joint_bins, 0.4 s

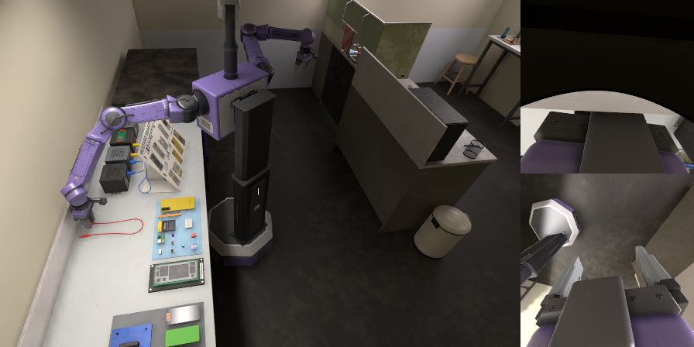R joints 112 20 -106 116 -146 107 8, 78 -613 326, 0 0 -100, 0 -100 0, 94. L joints 108 63 -47 63 63 -52 -46, 150 779 19, 5 5 -100, 74 -68 0, 32. Torso joints 832. Base. Camera -898 846 1154, 46 -54 -71, -72 -69 6

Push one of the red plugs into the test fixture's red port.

128 128 128 128 128 128 128 255 127 128 129 127 127 128 129 86 128 128 128 128
